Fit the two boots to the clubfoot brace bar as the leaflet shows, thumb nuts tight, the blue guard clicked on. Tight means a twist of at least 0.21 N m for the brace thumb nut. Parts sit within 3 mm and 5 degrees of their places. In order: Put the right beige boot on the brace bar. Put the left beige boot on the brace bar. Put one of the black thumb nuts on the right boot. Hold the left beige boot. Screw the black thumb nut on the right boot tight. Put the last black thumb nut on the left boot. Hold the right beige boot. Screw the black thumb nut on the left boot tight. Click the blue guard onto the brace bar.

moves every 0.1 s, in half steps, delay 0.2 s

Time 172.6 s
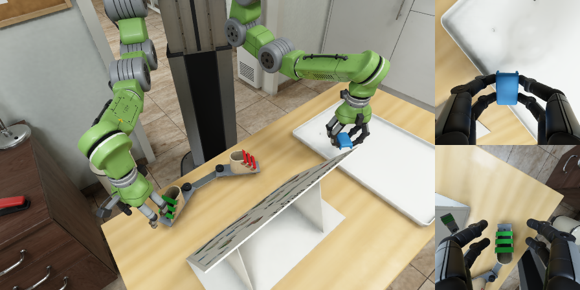C546 R440648337500600500411500546066t518459647i518541646m482541646r482459646e431594413 L585656400501600499600499499031t518523645i518476646m482476646r482523645e538611460

L385496481501530502500e462506512
L385498481501530502500e465504512
L387500479501530502500e471502507
L388500481501530502500e476500503
L388500481500530503500e477502498
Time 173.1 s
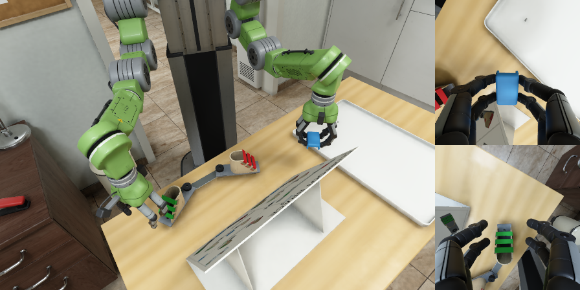C546 R440648336500600500411500546066t518459647i518541646m482541646r482459646e431594413 L556651395501600499596499473031t518523645i518476646m482476646r482523645e528612464

Re500498497 L385500481500530503500e479508491
L385500481500530503500e480506486
Re500496497 L387500479500530503500e479502482
L388500481501530502500e477496477
L386500482501530502500
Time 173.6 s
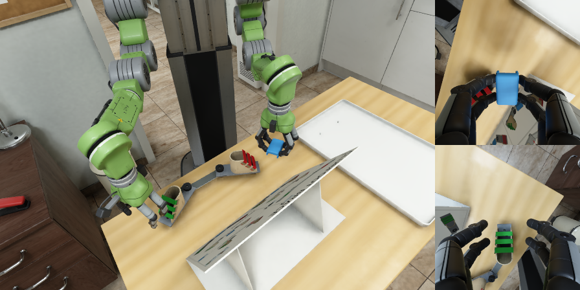C546 R440648336500600500411500546066t518459647i518541646m482541646r482459646e431593413 L526652389501600500585499448031t518523645i518476646m482476646r482523645e522613462

L385500481500530503500
L388500481500528503500
L388500481498528501500
L391500481498530501500e460488463
L402506485500526503500e463488466
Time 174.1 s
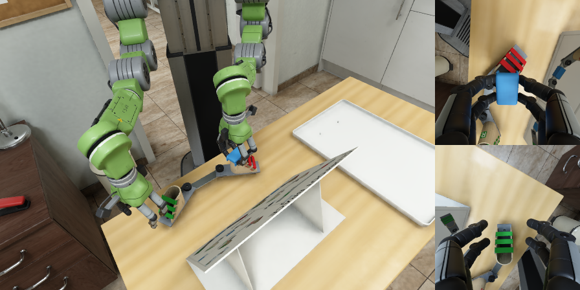C546 R440648336500600500411500546066t518459647i518541646m482541646r482459646e431593413 L496652384501600501568500427031t518523645i518476646m482476646r482523645e514611454

L419512486500520503500
L445520492498514501500
L470524497
L487522501
L496514501
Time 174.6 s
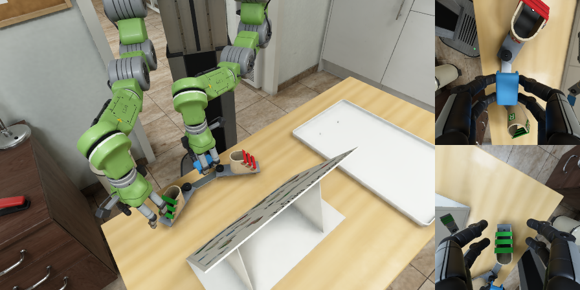C546 R440648336500600500411500546066t518459647i518541646m482541646r482459646e431593413 L475655380501600501553500415031t518523645i518476646m482476646r482523645e506611448

L498506501
hold
hold
hold
hold
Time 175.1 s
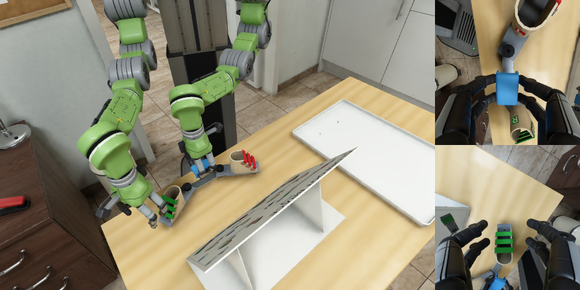C546 R440648336500600500411500546066t518459647i518541646m482541646r482459646e431593413 L473658379500600500553500415031t518523645i518476646m482476646r482523645e506612448

hold
L503498503
hold
hold
L501500502
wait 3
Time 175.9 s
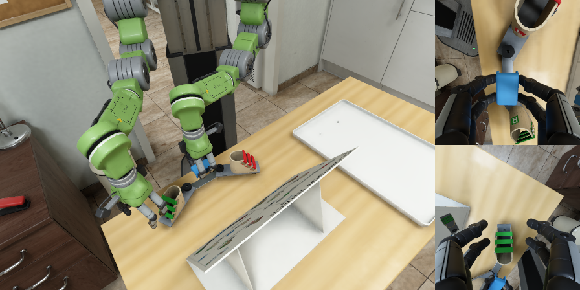C546 R440648336500600500411500546066t518459647i518541646m482541646r482459646e431593413 L474658379500600500553500415031t518523645i518476646m482476646r482523645e506612448

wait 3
L501514502
L501532502500500503500
L501538502
L500536500
L500530500
L500524503
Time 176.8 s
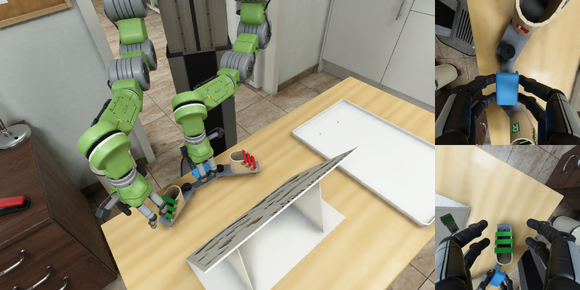C546 R440648336500600500411500546066t518459647i518541646m482541646r482459646e431593413 L474665379499600500553501415031t518523645i518476646m482476646r482523645e506616448

L501516504
L501512502
L501512502
L501514502
L500514503e500496500
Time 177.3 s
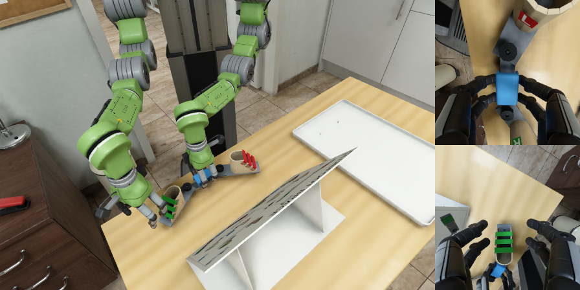C546 R440648336500600500411500546066t518459647i518541646m482541646r482459646e431593413 L474671379499600500553501415031t518523645i518476646m482476646r482523645e507618449

L500514503
L500514503
L501516504
L500522503
L500528503
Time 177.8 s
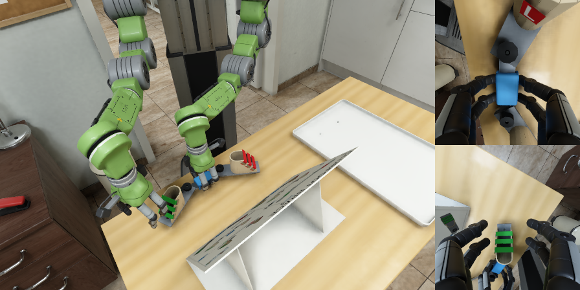C546 R440648337500600500411500546066t518459647i518541646m482541646r482459646e431592413 L474673379499600500553500415030t518522645i518476646m482476646r482523645e507618449

hold
L500526503
hold
hold
L500518503
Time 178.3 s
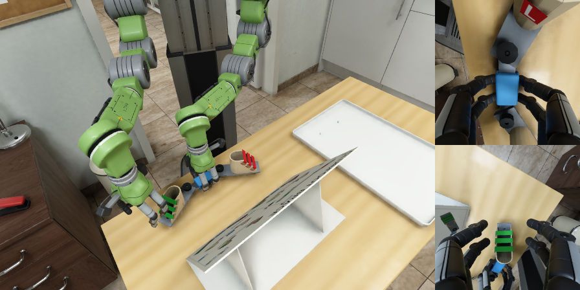C546 R440647337500600500411500546066t518459647i518541646m482541646r482459646e431592413 L474674379499600499553500415030t518522645i518476645m482476645r482523645e507618449

L500510503
L500504503
L500496503
L500490503
L500484503
hold
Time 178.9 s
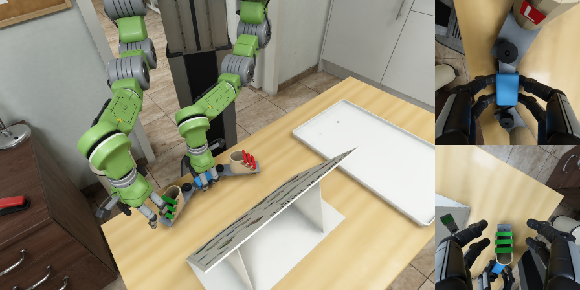C546 R440648336500600500411500546066t518459647i518541646m482541646r482459646e431592413 L474673379499600500553501415030t518523645i518476645m482476645r482523645e507618449

L500490503
hold
hold
hold
L501500502
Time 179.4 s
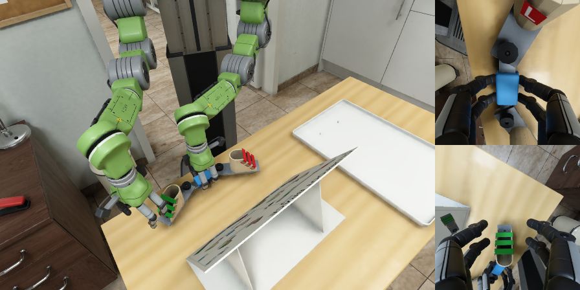C546 R440648336500600500411500546066t518459647i518541646m482541646r482459646e431592413 L473672379499600500553501415030t518523645i518476645m482476645r482523645e507617449

L501504502
L501506502
L500504503
hold
hold
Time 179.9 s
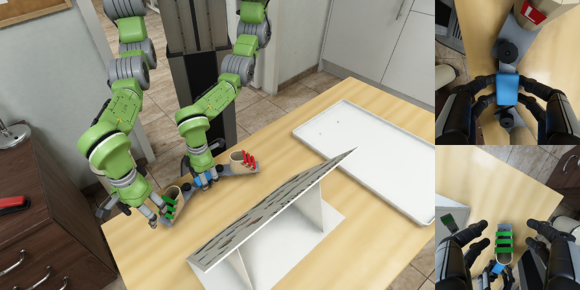C546 R440648336500600500411500546066t518459647i518541646m482541646r482459646e431592413 L473673379499600500553501415030t518523645i518476645m482476645r482523645e507618449

Lt500482493i500527489m500527489r500473489
Lt500499500i500501500m500501500r500499500
Lt500501500i500499500m500499500r500501500
Lt500501500i500499500m500499500r500501500
Lt500501500i500499500m500499500r500501500
L501496502t500502500i500498500m500498500r500501500
L503482503t500509500i500491500m500490500r500509500
L503466503t500511500r500511500
L501446502t500507501r500508501
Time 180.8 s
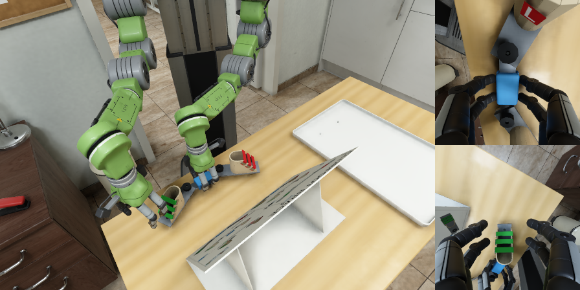C546 R440648336500600500411500546066t518459647i518541646m482541646r482459646e431592413 L473673379499600500553501415038t518527646i518472646m482473646r482527646e507617449

L501428502
L503412503i500498501m500499501
L508402503
L531406505
L555418508
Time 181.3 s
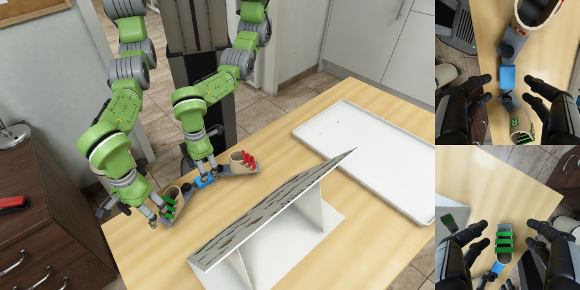C546 R440648336500600500411500546066t518459647i518541646m482541646r482459646e431592413 L474655379499600499553500415055t518535646i518464646m482464646r482536647e507607448

L565444510
L565466510
L552482508t501501500
L535490504
L517494504
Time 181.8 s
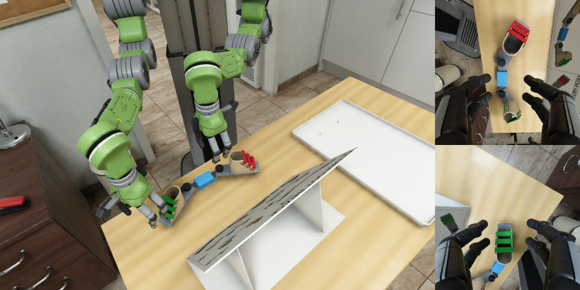C546 R440648337500600500411500546066t518459647i518541646m482541646r482459646e431592413 L488638381499600499553500415056t518535646i518464647m482464647r482536647e512600451

L505498503
hold
R500498503
hold
hold
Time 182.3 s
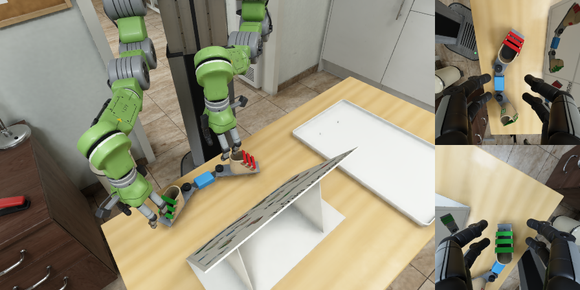C546 R440648336500600500411500546066t518459647i518541646m482541646r482459646e431592413 L491638381499600500553501415056t519536646i518464647m482464647r482536647e513599452

hold
hold
hold
hold
hold
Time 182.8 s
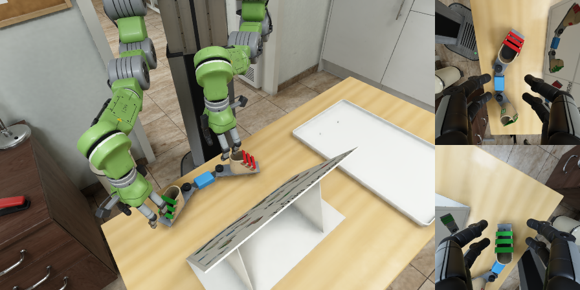C546 R440648336500600500411500546066t518459647i518541646m482541646r482459646e431592413 L491638381499600500553501415056t519536646i518464647m482464647r482536647e513599452

hold
hold
hold
hold
hold
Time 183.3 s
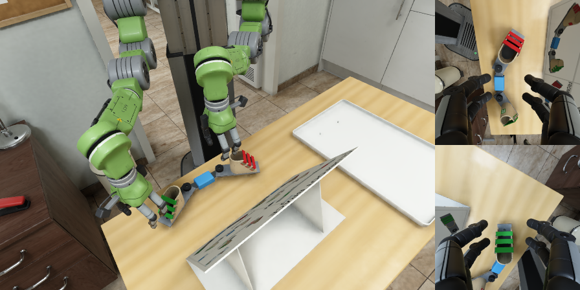C546 R440648336500600500411500546066t518459647i518541646m482541646r482459646e431592413 L491638381499600500553501415056t519536646i518464647m482464647r482536647e513599452

done
